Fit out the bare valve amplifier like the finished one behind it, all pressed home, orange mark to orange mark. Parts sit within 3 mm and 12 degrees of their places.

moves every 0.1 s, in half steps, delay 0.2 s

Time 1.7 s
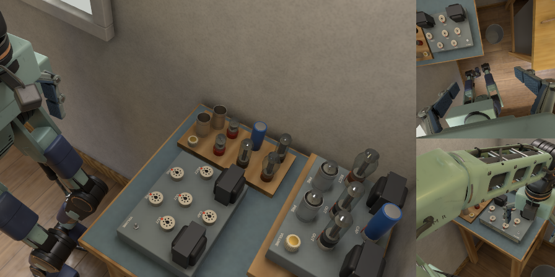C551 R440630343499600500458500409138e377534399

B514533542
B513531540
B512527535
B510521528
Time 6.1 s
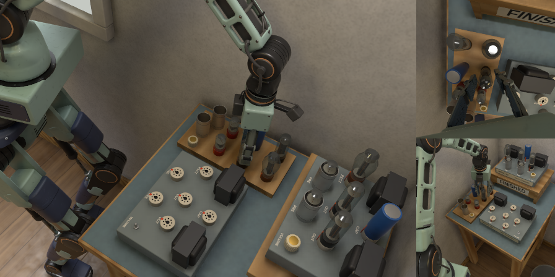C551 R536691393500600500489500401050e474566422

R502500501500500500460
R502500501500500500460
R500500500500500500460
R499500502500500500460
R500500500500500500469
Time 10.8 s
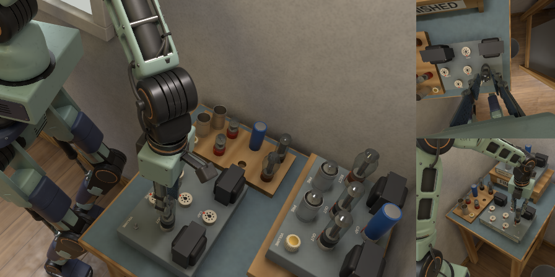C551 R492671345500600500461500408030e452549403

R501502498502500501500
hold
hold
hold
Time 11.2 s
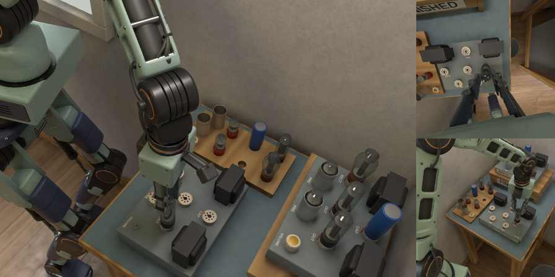C551 R492671345500600500461500408030e451549403

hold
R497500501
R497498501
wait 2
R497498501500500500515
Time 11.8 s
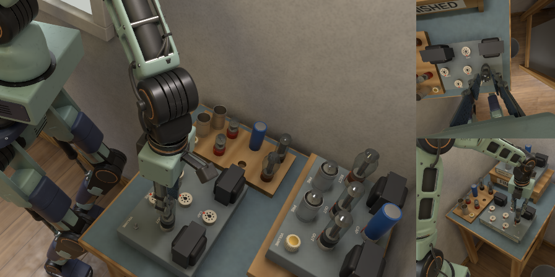C551 R492671345500600500461500408030e451549403

hold
hold
hold
hold
hold
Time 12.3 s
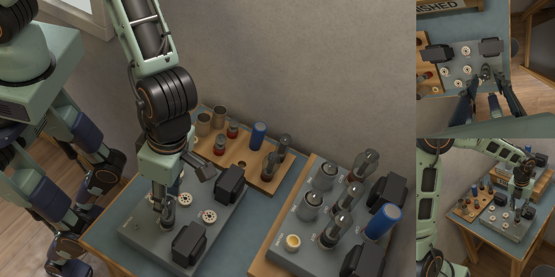C551 R491671345500600500461500408046e451549404

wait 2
R500486500
R502470501
R510448510
R520436525500504500500
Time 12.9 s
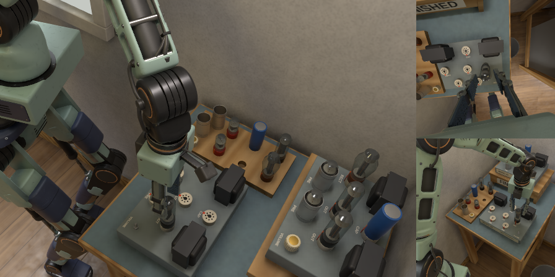C551 R491670345500600500461500408046e451549404

R542442548500508500500
R556462568502510501500
R568486579502512501500
R571504583500514500503
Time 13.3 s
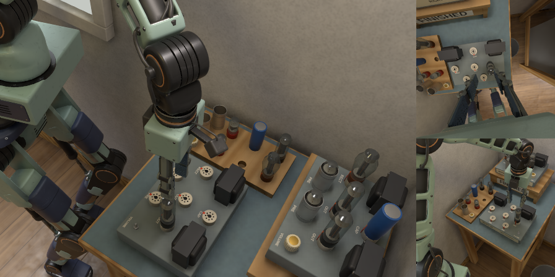C551 R496658350500600500459500409046e446545409

R571516583500514500500
R571522583501514498505
R571530583503514499500e541524537
R570532580503514499500
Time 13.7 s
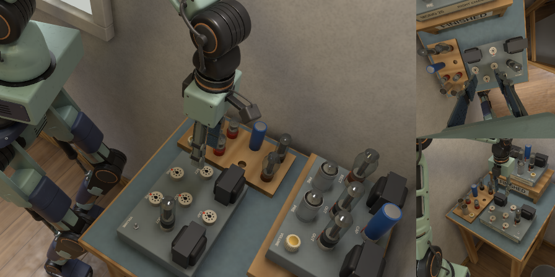C551 R511657367500600499450499413049e450546416

R568534579500514500500
R567534581500514500500
R567534581501512498500
R565536577501512498503
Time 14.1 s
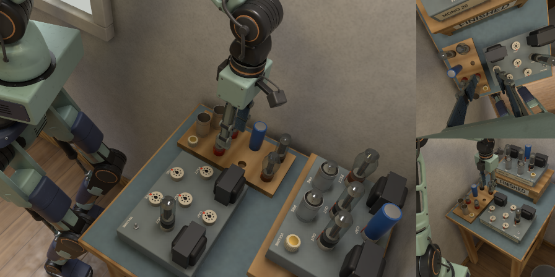C551 R526664385499600500441499419051e459552424

R562538573501510498503
R556540565
R535534540501502498500
R517526519
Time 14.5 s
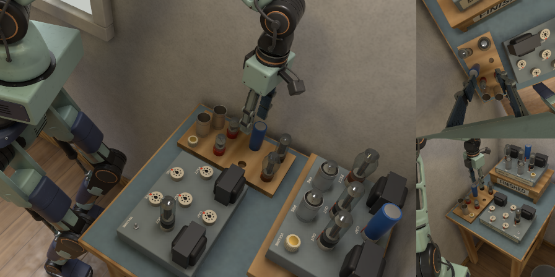C551 R540672402499600500434499425054e469561431

R506514506
hold
hold
hold
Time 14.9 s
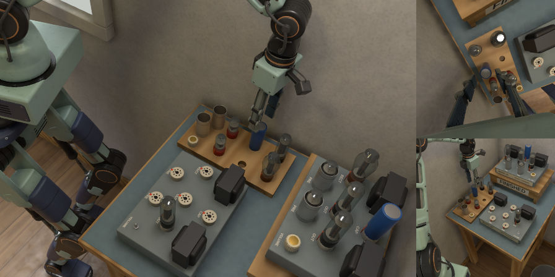C551 R546678408500600500433500426054e473566433

R500506500
R500514500
R500528500
R501540498
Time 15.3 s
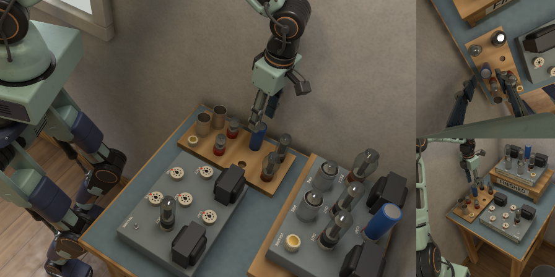C551 R545678408500600500433500426054e473566433

R501544498
R500542500
R499532502
R500520500
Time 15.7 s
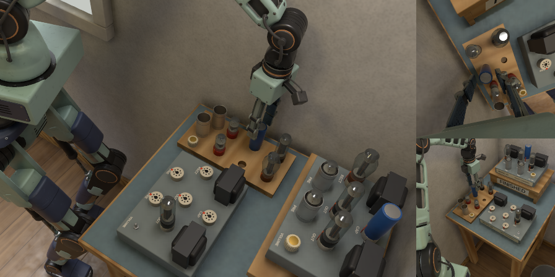C551 R546686407500600500433500426054e475569432

R500508500
hold
R500500500
R500500500500502500460
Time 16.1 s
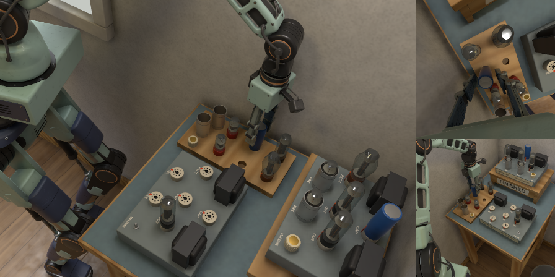C551 R545691408500600500433500426054e477571432

R500500500500502500460
R500500500500500500460
R500500500500500500460
R500500500500500500466
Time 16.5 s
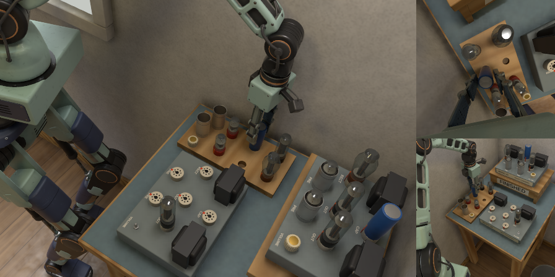C551 R545691408500600500432500426038e477571432

hold
hold
hold
R500486500
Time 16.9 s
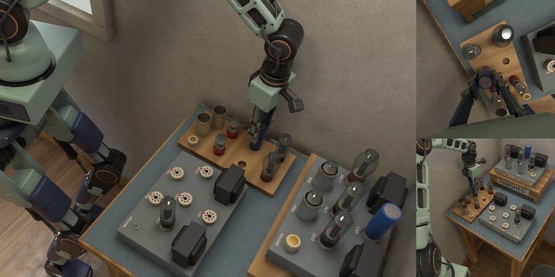C551 R545691408500600500433500426033e477571432

R498470499
R497442496500498500500
R494420490500496500500e471464502
R487406474500494500500
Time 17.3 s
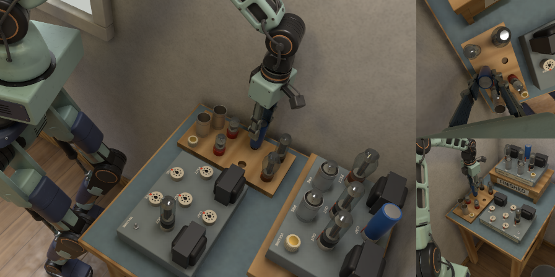C551 R545687407500600500433500426033e476570432

R478408458499490502500
R468420439499488502500
R461434426500486500500
R454450418500486500500
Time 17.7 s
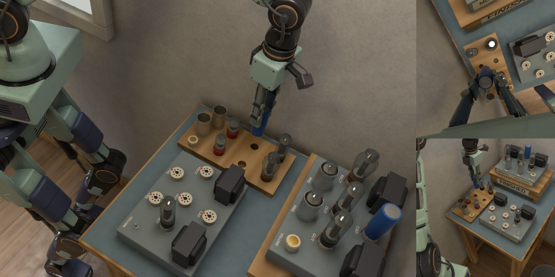C551 R542667401500600500437500422033e469561431

R452460414499486502500
R452472409499486502500
R451478407500486500500
R448488403500486500500
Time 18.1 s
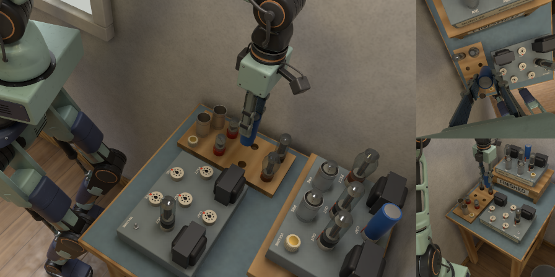C551 R532657383500600500446500416033e461554423

R449496406499486502500
R451510407497488501500
R454526413497488501500e503508465
R463546434500490500500e514516471
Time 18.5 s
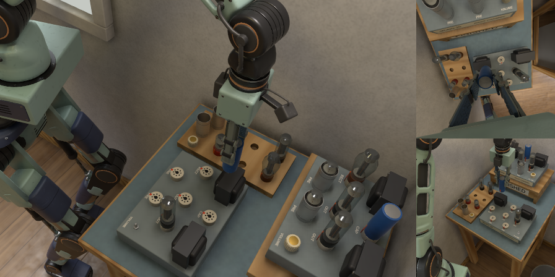C551 R521655363500600501455500411033e457551413

R478560456e519520474
R489556478
R497538494
R500516500
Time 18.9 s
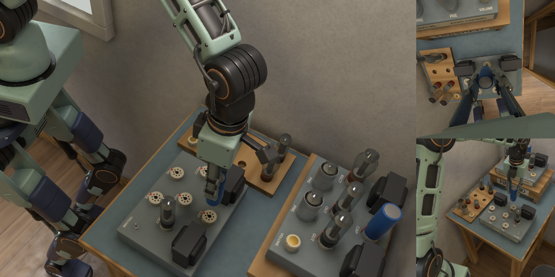C551 R514665350500600501460501408033e459554406

R500504500
hold
hold
R498512499500498500500
R498526499500496500500
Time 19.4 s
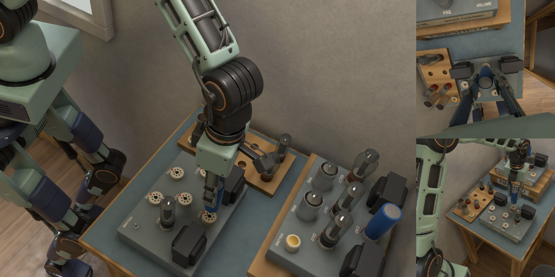C551 R514669349500600500460500408033e461556405

R498532499
R500530500
R501524503
R502518501
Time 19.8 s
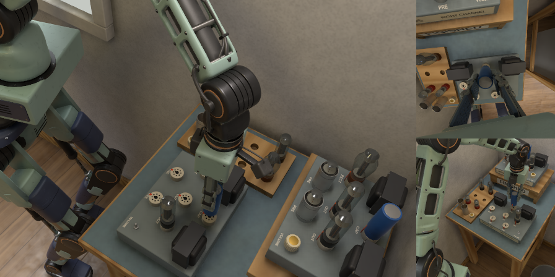C551 R514673349500600501462500408033e463557404

R500516500
R500516500
R500516500
R500518500
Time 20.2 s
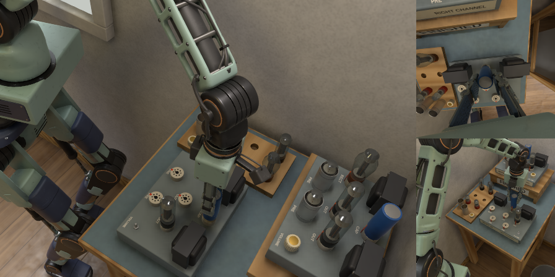C551 R514678349500600500462500408033e464559403

R500520500
R500526500
hold
R497526501499500502500
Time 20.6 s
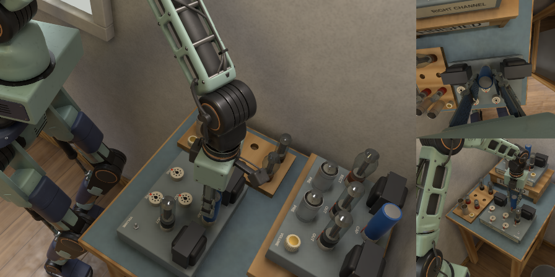C551 R514680349500600500462501408033e465560402

R497512501
R497500501
R497498501
hold
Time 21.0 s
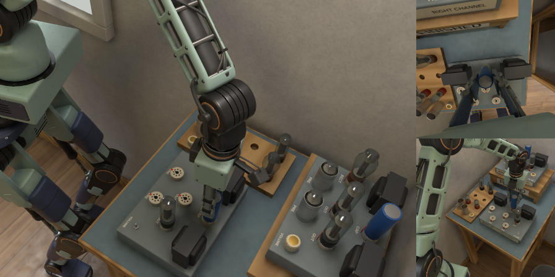C551 R514680349501600500462500408033e465560403

hold
R499506502
R500516500
R500524500
R500532500
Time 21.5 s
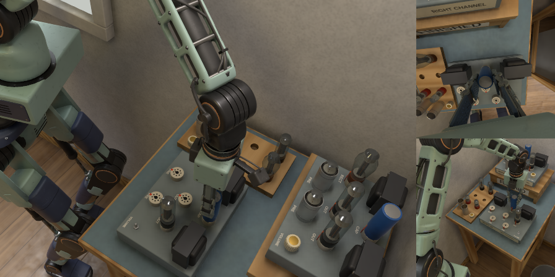C551 R514680349500600500462500408033e465559403

R500536500
R500532500
R500516500
R500498500
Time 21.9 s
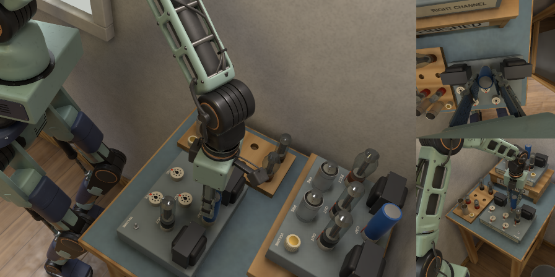C551 R514680349501600499462500408033e465560402

R500494500
hold
hold
R500498500500500500500
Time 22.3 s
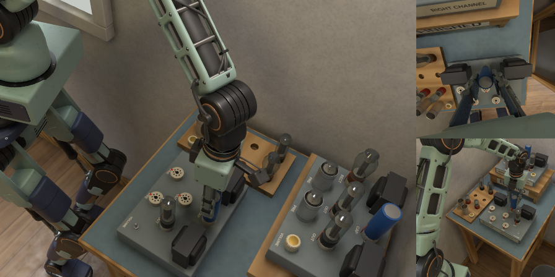C551 R514680349500600500462500407033e464560402

hold
hold
hold
R500500500
hold
hold
hold
R500500500500500500516
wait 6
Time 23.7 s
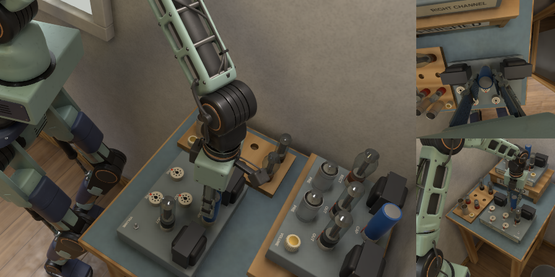C551 R514680349500600500462500407033e465560402

hold
hold
hold
R500486500
R500466500500502500500
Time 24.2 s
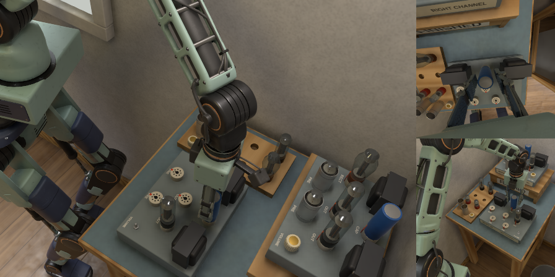C551 R514680349500600500462500407049e465560402

R501440503500504500500
R502424505500508500500
R511420513500514500500
R523428524500520500500
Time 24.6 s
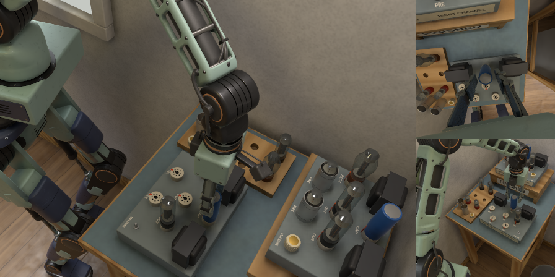C551 R514673350500600500461500408049e462557404

R539460542502522501500
R552488554502524501500
R563512564502526501500
R568520572500528500500
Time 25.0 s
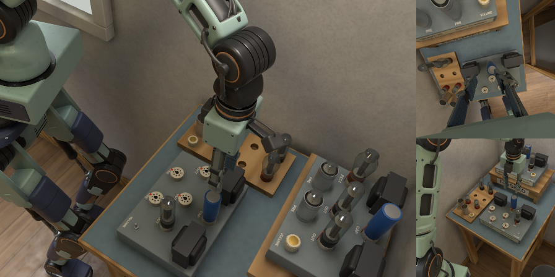C551 R519659355501600500449500414049e459553409

R569522574500530500500
R572522576500530500500
R571522574500530500500e540538540
R570524573501530498500e538542539
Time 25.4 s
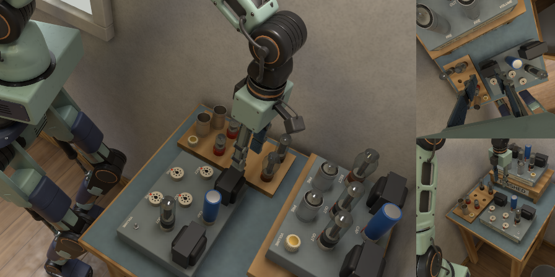C551 R533662370500600500432500427049e466558416

R570526575501530498500
R569526574501528498500
R562528566501520498500
R553530557501512498500
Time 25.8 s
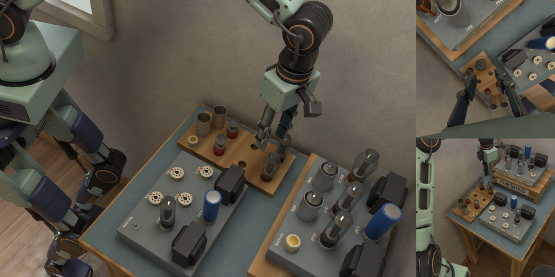C551 R548667386499600500417499444049e475568424

R537530536
R517526519
R504514505
hold
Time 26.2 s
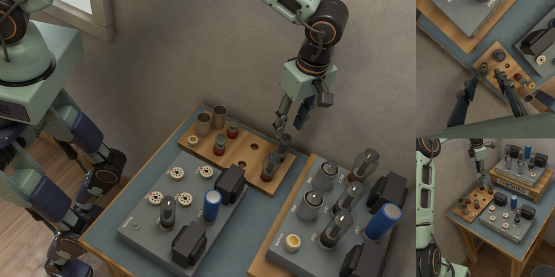C551 R560674398500600500412499453049e481577428

R501500498500500500500
hold
hold
R500508500
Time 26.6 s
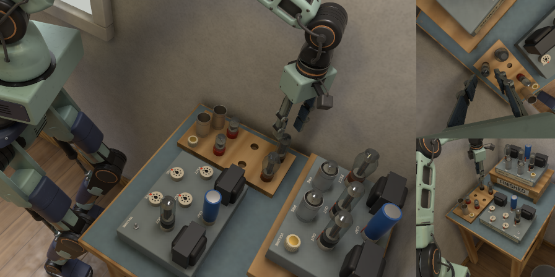C551 R560675398500600500412500453049e482578428

R500518500
R500534500500502500500
R502546501
R502552501
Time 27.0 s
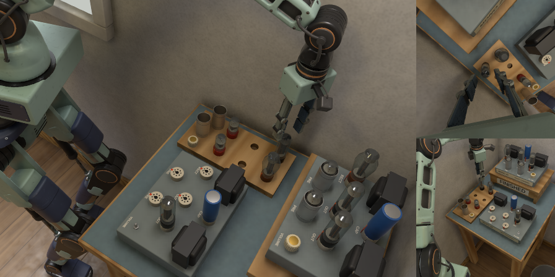C551 R560677398500600500412500453049e482579428

R502550501
R500538500
R500524500
R500510500
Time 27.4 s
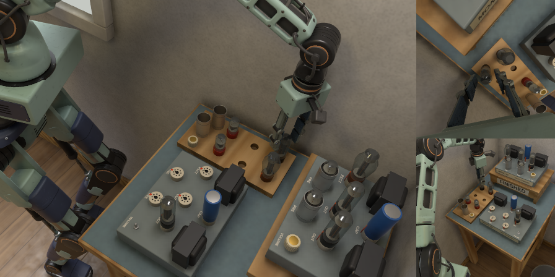C551 R561687398500600500411500454049e485584428

hold
hold
R500500500500500500460
R500500500500500500460
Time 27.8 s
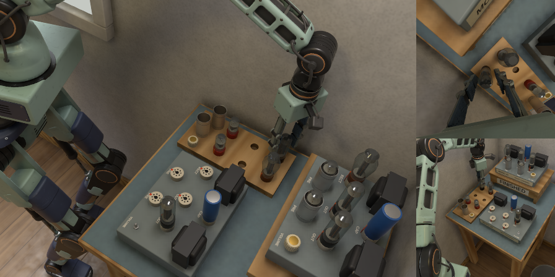C551 R560691398500600500411500454049e485585427

R500500500500500500460
R500500500500500500460
R500500500500502500468
hold
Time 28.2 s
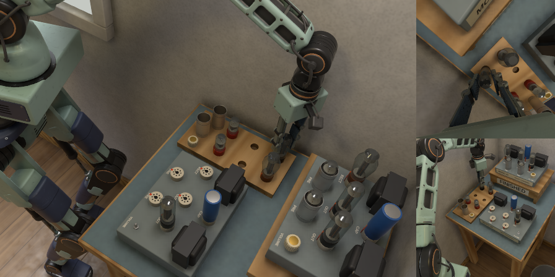C551 R560691398500600500411500454031e485585427

R500500500500500500500
hold
hold
R500486500
R498470499
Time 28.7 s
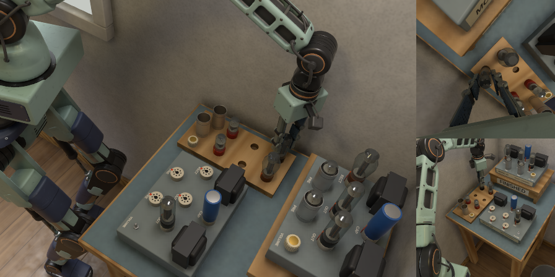C551 R560691398500600500411500454030e485585428

R496442498500498500500
R495418497500494500500
R489400494500486500500
R479398488500480500500e471450498
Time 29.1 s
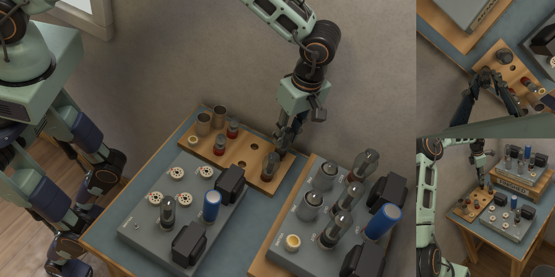C551 R560682398500600500412500453030e484582428

R466404479499474502500
R453414469499468502500
R435434457499466502500
R421456449502468501500
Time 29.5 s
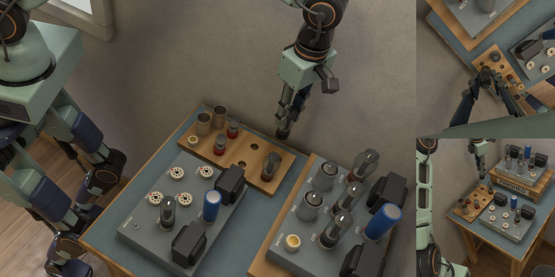C551 R555661395500600499421500439030e477570427

R415476444502468501500
R411488442499468502500
R408496440499466502500
R408498443499466502500
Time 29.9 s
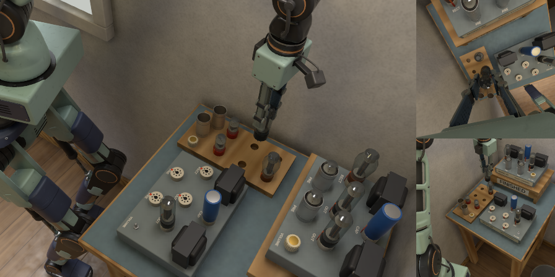C551 R538652384501600501438501421030e464556423

R411502442499468502500
R411510442499468502500
R415522444499470502500
R420536447497472501500
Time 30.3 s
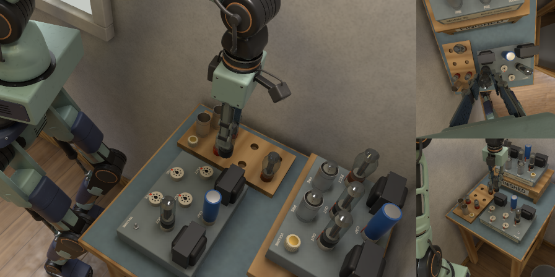C551 R518652371501600501460501409030e452547417

R438554459497480501500
R458566472499488502500
R480556487
R493538496e520510497
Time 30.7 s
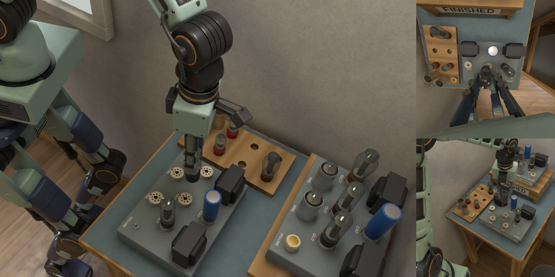C551 R502662361500600500477500403030e446545412

R498518499e512506502
Re504502502
hold
hold
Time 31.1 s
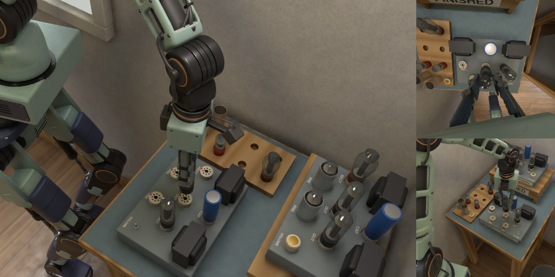C551 R501669360500600500478500403030e450547410

R500512500500496500500
R499526502500492500500
R499532502
R500530500
R500524500
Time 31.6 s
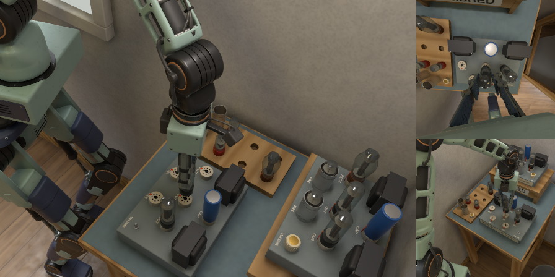C551 R500671360500600500480500402030e451548410

R500518500
R500516500
R500518500
R500518500
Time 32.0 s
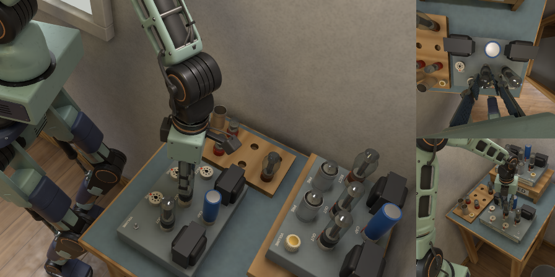C551 R500677360500600500481500402030e454550408

R500518500
R500526500
R502536501
R501536503
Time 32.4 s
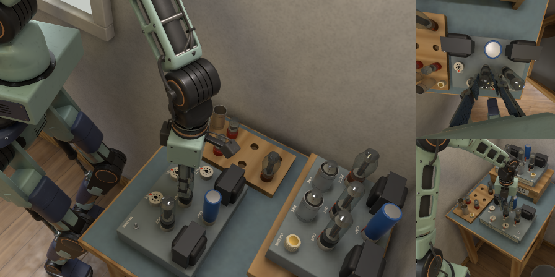C551 R500679360500600500481500402030e455551407

R501534503
R501518503
R499502502
R499498502
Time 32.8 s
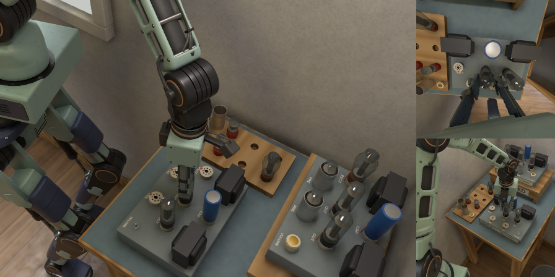C551 R500679360501600499481500402030e456551407

R499496502
hold
hold
R500500500500500500500
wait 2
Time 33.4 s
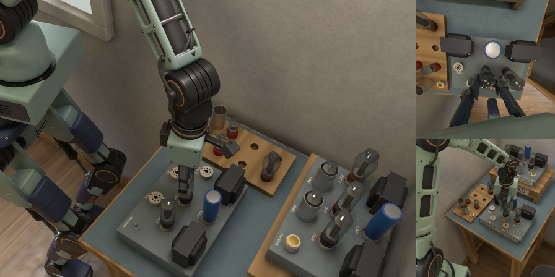C551 R500679360500600500481500402030e455550408

hold
R500500500500500500515
hold
hold
hold
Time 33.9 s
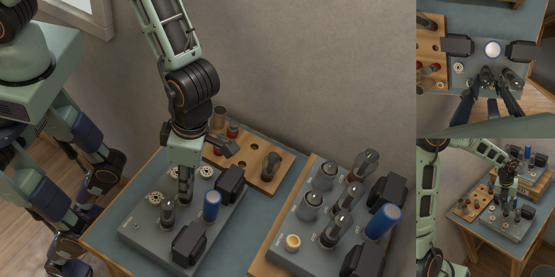C551 R500679360500600500481500402035e455550407

hold
hold
R499486502
R499468502
R500440500500498500500
